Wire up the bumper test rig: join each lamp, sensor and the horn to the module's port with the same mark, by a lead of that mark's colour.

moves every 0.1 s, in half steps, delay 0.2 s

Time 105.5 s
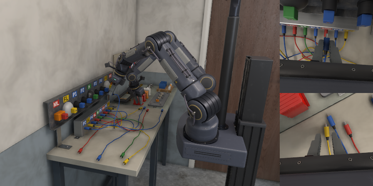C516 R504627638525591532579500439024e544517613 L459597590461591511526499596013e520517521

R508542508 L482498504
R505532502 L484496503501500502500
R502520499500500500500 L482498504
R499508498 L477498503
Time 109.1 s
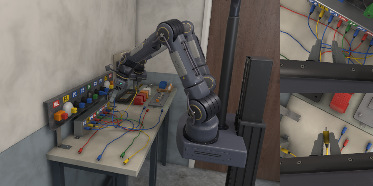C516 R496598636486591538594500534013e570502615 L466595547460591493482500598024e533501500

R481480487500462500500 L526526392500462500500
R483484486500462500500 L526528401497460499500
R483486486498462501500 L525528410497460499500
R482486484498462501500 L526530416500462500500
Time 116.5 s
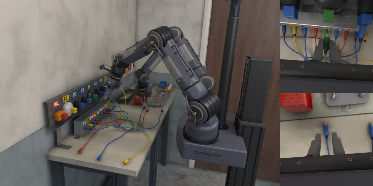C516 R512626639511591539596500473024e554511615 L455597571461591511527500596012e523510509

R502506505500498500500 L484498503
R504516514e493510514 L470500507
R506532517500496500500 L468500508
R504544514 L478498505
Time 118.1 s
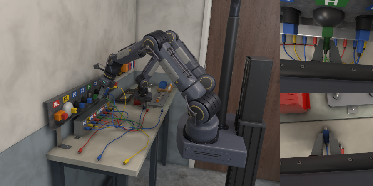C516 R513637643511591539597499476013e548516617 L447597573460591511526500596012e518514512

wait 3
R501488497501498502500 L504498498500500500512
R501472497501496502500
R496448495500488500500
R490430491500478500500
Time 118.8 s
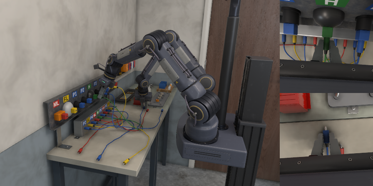C516 R513634643509591540597500477013e549515617 L447597573460591511526500596012e518514512

R484422489500468500500
R484422488500462500500 L503496497
R481428487500462500500 L507486497
R480432485500462500500 L516474491
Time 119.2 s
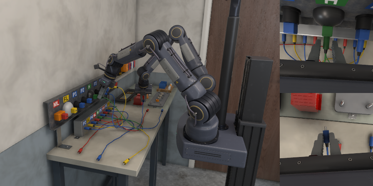C516 R510619641501591540600500498013e561507616 L447597573461591511526500596024e518514512

R477436482500460500500 L531462471500494500500
R477442477500460500500 L540462443500484500500
R475448474500462500500 L539480415500474500500
R473454473500462500500 L532504396500468500500e533468450
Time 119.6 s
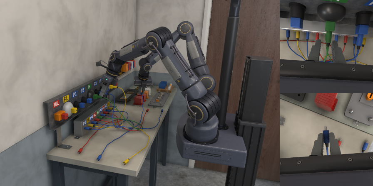C516 R505606638489592539597500526013e571502616 L453591567460591509522500598024e524508507

R468460468500462500500 L529516384500462500500
R467466466500462500500 L527518385500462500500
R466470463500462500500 L529518388500462500500
R467472460501462502500 L527518389499462498500
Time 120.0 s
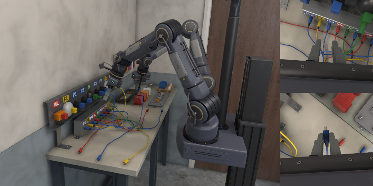C516 R498598632480592535586500551013e575501616 L459593545459591499497500600024e531502497

R465476456501462502500 L526518392499462498500
R465478452500460500500 L525520390500462500500
R463482446500460500500 L521522401500462500500
R463486442498462501500 L518524407500460500500
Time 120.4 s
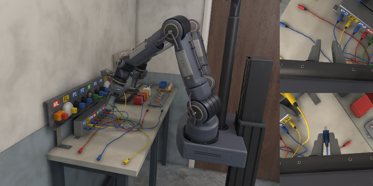C516 R491593623471591528568500573013e576501616 L464597522461591488470500595024e537499489

R462490434498462501500 L513528416500460500500
R462494425500462500500 L510530423500460500500
R461496412500464500500e462512497 L507532431497460499500
R460500402500470500500e453516493 L505532437497460499500
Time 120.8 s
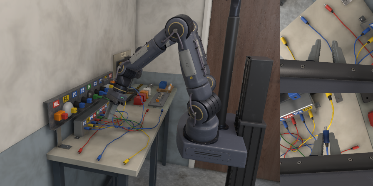C516 R483591610464591519546500589013e572502615 L466603505466591478444499583024e538498487

R459502398500478500500 L500534445500462500500
R461502393499484503500 L498534451500462500500
R465502391499490503500 L494538457500460500500
R467504392500494500500 L492538462500462500500
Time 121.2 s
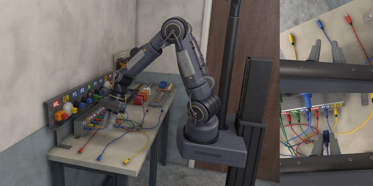C516 R474591588461591512529500596013e561505611 L466610493474591469423500564024e533501491

R466504395 L490538467500462500500
R465504393 L487540471500460500500
R463506398 L485542476500460500500
R456510406 L486540482499464503500
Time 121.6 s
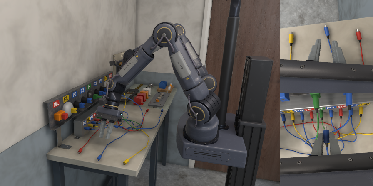C516 R466592566461592511527500596013e549509600 L464619486484592463408500540024e524506496

R443514431 L490532487499472503500
R436518459 L492520492500482500500
R449516488 L497508497500490500500
R465510500
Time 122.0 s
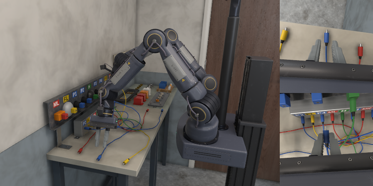C516 R455595552462592511527499596013e538517588 L461626482492591460402500520024e516512500

R484502507
hold
L502498499
R503500501
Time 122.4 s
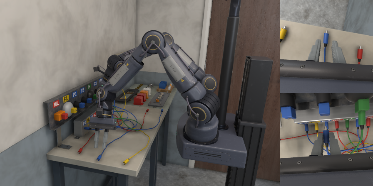C516 R450597552461591511527500596013e534520587 L461626482493591460402500518024e516513501

hold
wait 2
L503498503
R505498502
hold
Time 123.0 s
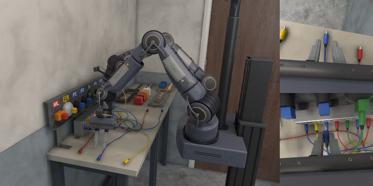C516 R450597552461591511527500596013e534520587 L461626482492591460402500518024e516513500

R503498501
hold
R493500503 L501502497
R477498508 L500510491
R470498511 L499524487500498500500
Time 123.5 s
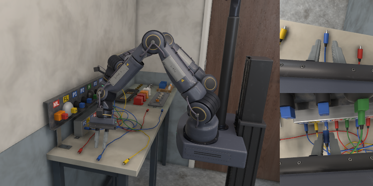C516 R450597552461591511527500596013e534520587 L461626482492591460402500518024e516513501

R475498509 L499540487
R483500506e485518505 L500542489
R485498505 L502532495
R482498508 L502518499
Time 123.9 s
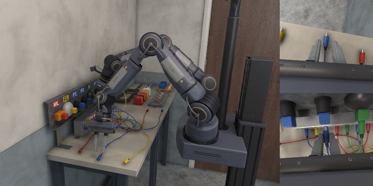C516 R444597553461592511527500596013e531524587 L460633480493591460402500517024e511517502

R479498507 L503510501
R479498507 L501504502500500500476
R484498507
R489498505
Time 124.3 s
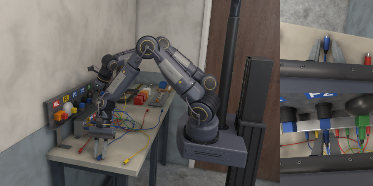C516 R442597554463592511527499596013e529526587 L460637480493591460401500517024e510519503

R499498503
R505498502
hold
R504498500
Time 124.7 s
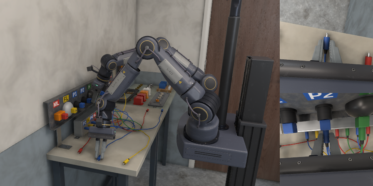C516 R442597554462592511527500596013e530525587 L460637480493591460401500517013e510519503

R504498500
hold
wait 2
R504498500500500500511 L502486499
L503472501500502500500e512484484
